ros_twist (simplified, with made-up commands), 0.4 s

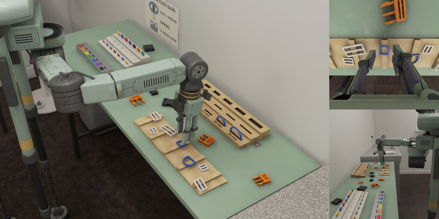R 624 -343 61, -9 -3 -100, 29 -96 0, 38. Base. Camera 306 -1285 901, 21 77 -60, 97 -26 0

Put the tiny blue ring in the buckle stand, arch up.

twist: {linear: {x: 0.017, y: 0.006, z: -0.004}, angular: {x: -0.06, y: 0.22, z: 0.00}}
gripper: {position: 0.038}
cmd_vel: {linear: {x: 0.000, y: 0.000}, angular: {z: 0.000}}
